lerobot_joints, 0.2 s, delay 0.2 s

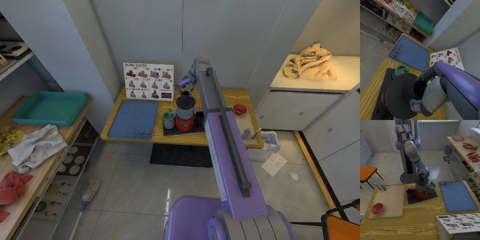R joints -11 96 191 24 -83 -63, 712 205 1043, -5 -18 -98, 27 94 -18, 40, tips 14 17 122, 24 72 123, 6 71 123, -8 28 65, -17 31 57. Torso joints 694. Base. Head 5 52. Camera 31 178 1667, 61 5 -79, 9 -100 0
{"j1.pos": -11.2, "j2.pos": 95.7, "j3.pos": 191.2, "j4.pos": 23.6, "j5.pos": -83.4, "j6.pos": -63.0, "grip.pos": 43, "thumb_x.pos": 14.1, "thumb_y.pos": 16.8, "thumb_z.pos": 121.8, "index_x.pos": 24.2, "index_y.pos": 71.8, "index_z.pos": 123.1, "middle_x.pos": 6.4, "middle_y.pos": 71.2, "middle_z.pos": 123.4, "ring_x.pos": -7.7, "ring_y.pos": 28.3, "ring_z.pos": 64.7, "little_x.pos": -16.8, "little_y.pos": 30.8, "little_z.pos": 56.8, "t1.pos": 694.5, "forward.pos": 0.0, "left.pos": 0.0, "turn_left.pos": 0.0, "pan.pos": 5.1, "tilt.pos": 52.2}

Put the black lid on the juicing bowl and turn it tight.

{"j1.pos": -10.4, "j2.pos": 94.6, "j3.pos": 188.4, "j4.pos": 25.5, "j5.pos": -82.1, "j6.pos": -64.3, "grip.pos": 27, "thumb_x.pos": 16.1, "thumb_y.pos": 35.7, "thumb_z.pos": 117.8, "index_x.pos": 22.2, "index_y.pos": 60.8, "index_z.pos": 121.1, "middle_x.pos": 6.4, "middle_y.pos": 61.2, "middle_z.pos": 119.4, "ring_x.pos": -7.9, "ring_y.pos": 28.3, "ring_z.pos": 63.2, "little_x.pos": -15.8, "little_y.pos": 30.0, "little_z.pos": 58.4, "t1.pos": 694.5, "forward.pos": 0.0, "left.pos": -0.2, "turn_left.pos": 0.0, "pan.pos": 5.0, "tilt.pos": 52.2}
